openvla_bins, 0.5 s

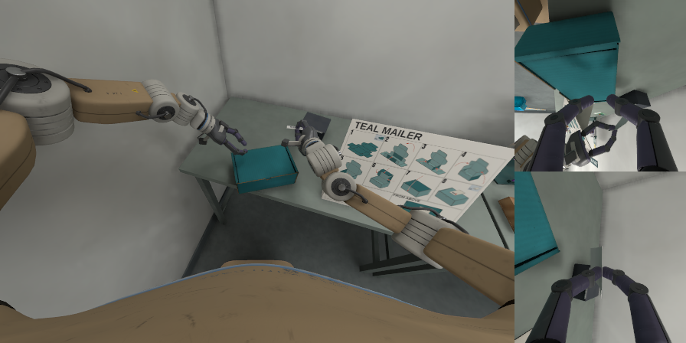R 149 -155 635, -8 -54 84, 9 -84 -53, 0, tips 0 -4 145, 0 7 146. L -49 -91 630, 66 34 67, -12 -83 54, 18, tips 0 18 146, 0 -17 147. Base. Head 0 55. Camera 605, 0 -57 -82

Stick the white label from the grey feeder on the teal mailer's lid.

72 173 100 133 100 86 0 128 127 129 128 128 128 128 128 128 128 128 128 37 128 128 128 128 128 128 128 128 128 128 128
